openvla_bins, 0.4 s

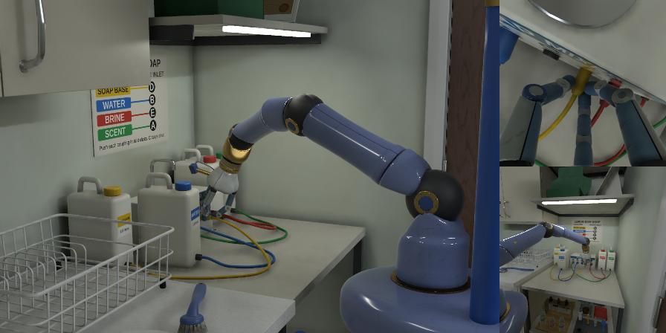R -115 134 1767, -38 86 35, 44 -16 88, 10, tips 0 -19 150, 6 7 147, -8 7 146. Camera 1389, -1 -98 -17

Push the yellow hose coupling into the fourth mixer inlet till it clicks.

132 128 126 128 128 128 0 128 128 128 128 129 128 128 128 128
